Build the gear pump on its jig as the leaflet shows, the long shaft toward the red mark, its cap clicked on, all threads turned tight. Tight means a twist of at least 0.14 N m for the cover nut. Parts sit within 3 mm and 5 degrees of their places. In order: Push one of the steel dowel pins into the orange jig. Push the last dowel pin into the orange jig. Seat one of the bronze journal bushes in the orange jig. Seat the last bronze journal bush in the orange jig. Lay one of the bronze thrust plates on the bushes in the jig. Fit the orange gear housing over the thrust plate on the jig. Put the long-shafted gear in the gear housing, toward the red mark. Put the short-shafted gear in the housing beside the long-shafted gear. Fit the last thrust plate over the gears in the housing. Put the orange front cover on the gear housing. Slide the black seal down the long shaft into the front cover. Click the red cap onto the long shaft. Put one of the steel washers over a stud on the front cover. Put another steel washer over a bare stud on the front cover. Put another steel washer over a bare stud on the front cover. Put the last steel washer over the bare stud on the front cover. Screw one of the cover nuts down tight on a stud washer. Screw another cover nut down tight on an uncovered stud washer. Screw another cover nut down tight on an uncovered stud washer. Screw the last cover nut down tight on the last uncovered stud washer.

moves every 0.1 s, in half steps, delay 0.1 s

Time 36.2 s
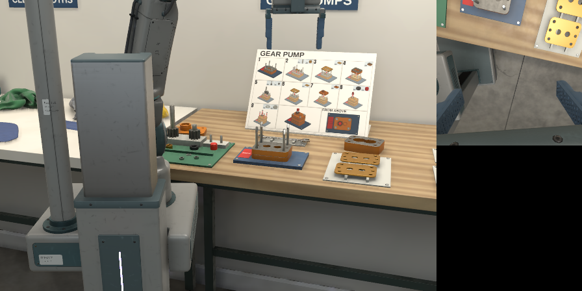C518 R546539562500600500600500498110e473495514

hold
R500506500
R500516500e500516500
R500526500e500530500
R500526500e500532500
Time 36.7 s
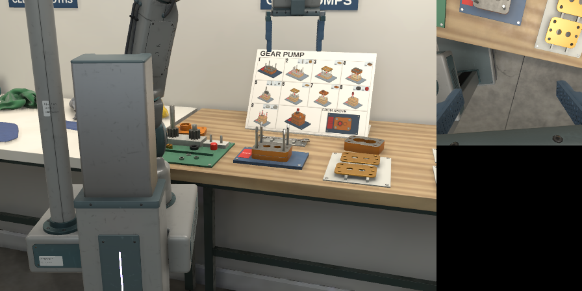C518 R546542561500600500600500498110e473495514

R500514500e500518500
hold
hold
hold
R491512514500500500460
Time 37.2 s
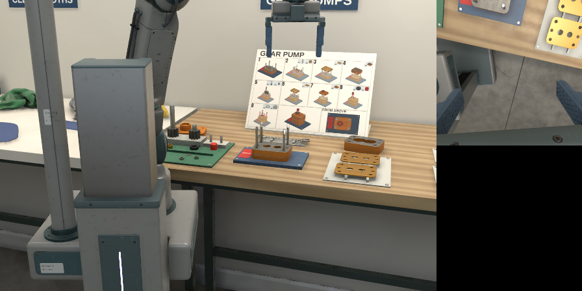C518 R546544561500600500600500498110e473500514

R483526527500500500460
R469538547500500500460
R460544563500500500460
R449554580500500500466
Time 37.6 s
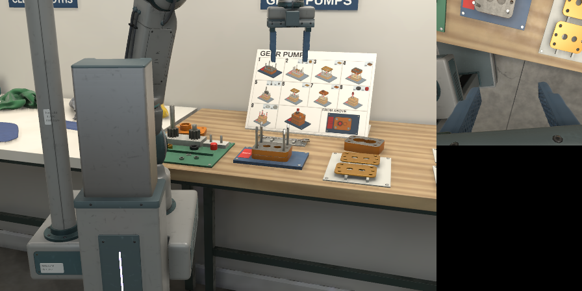C518 R543549566500600500600500498053e472499515

R442562592
R437568596
R437570596
R439572597
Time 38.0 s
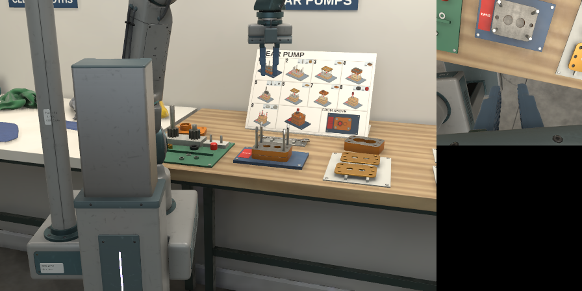C518 R531561583500600499600500498019e468497523

R439572597
R440574595
R441578594
R442584590e437522621
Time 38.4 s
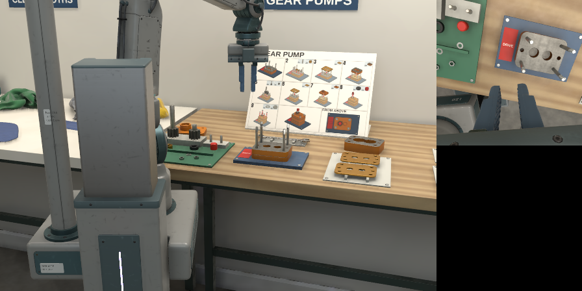C518 R518575603500600499600500498019e457496543

R447588585e450528607
R450590578e462532595
R456592570e473534587
R466586553e482532571
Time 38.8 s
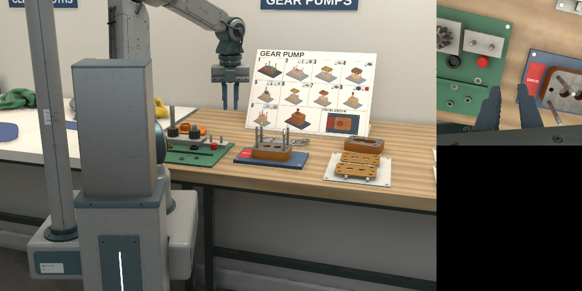C518 R507593620500600499600500498019e446501566

R477576535e490526555
R488556516e496520538
R495538506
R498520504
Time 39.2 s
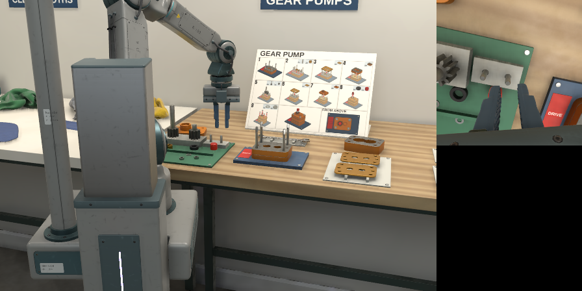C518 R501609628500600499600500498019e443507579

hold
R500500500
hold
hold
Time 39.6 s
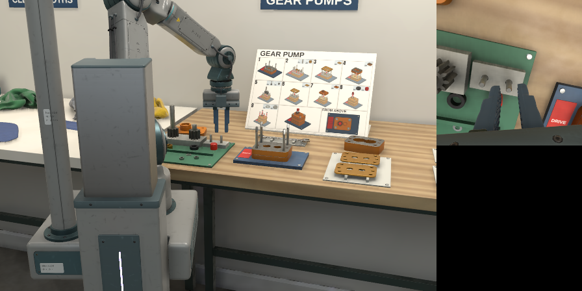C518 R501611628500600500600500498019e443508580

R499512497
R498526495
R498532495
R501526498
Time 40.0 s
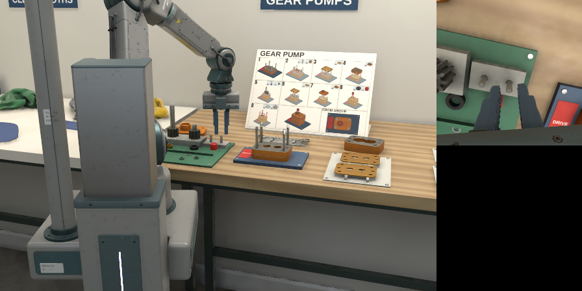C518 R501614627500600500600500498019e443509581

R501516498
hold
hold
hold
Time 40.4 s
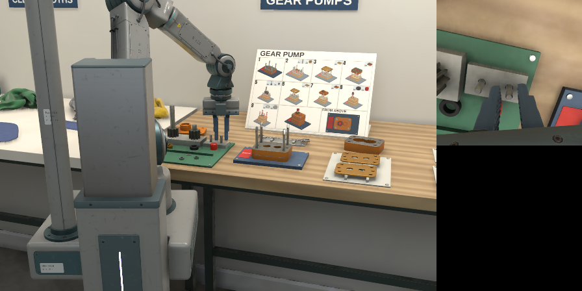C518 R501617627500600500600500498019e444510583

R500500500500500500481
hold
hold
hold
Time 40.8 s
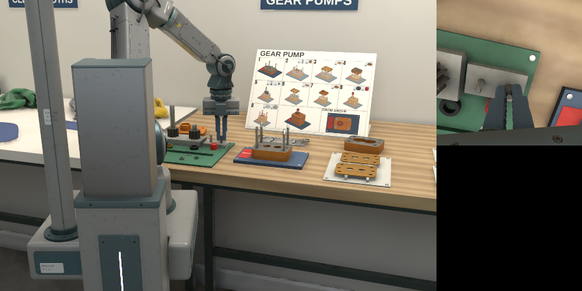C518 R501617627500600500600500498006e444510583

R500490500
R500474500
R504458495
R513452486
R531448471500502500500e510482469
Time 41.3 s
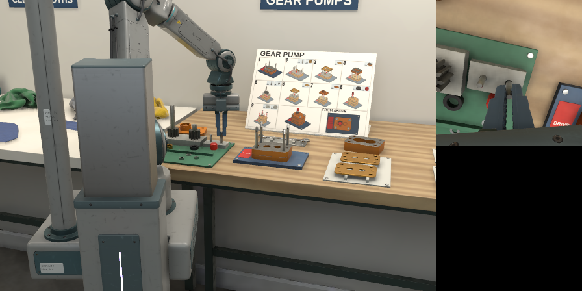C518 R501613627500600500600500498006e444508580

R550446455e518482466
R566446440500504500500e526482464
R578448428e534482465
R579456426500504500500
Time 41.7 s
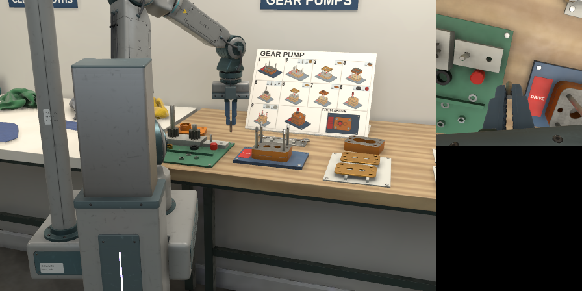C518 R510602619500600500600500496006e447504573

R571468434
R554484450
R538502465498502499500
R522526482
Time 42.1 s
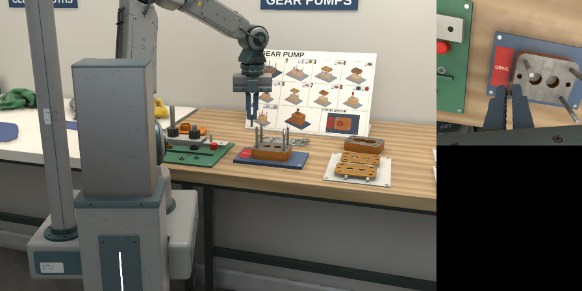C518 R525595606500600501600500495006e454502568

R508548493
R501554498
R500544500
R500528500
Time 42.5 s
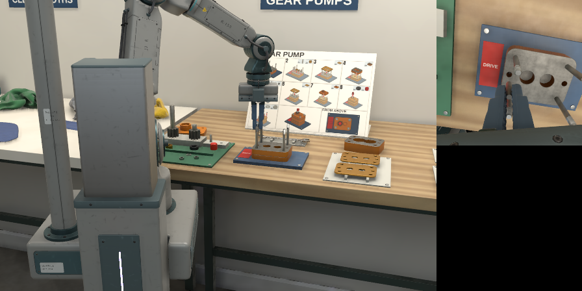C518 R528603604500600500600500494006e456504573

hold
hold
R500500500
hold
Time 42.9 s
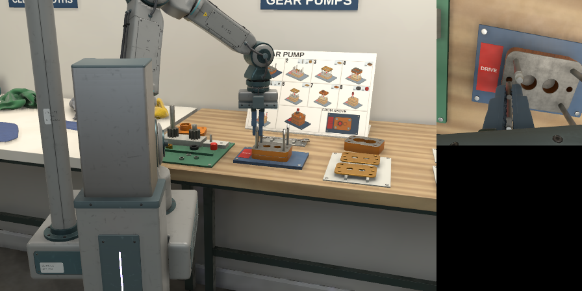C518 R528607604500600500600500494006e457505575

hold
R500504500
R499508502
R499510502
R499508502e499506511
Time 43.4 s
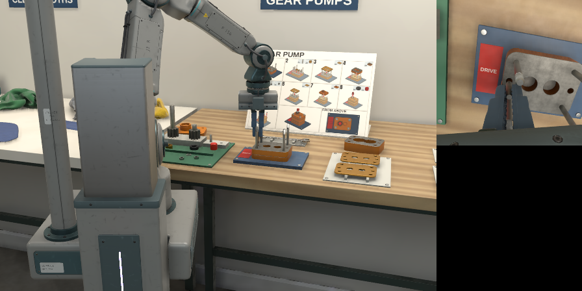C518 R527608604500600500600500494006e457505575

R500508500e499506511
R500510500
R500510500
R500510500
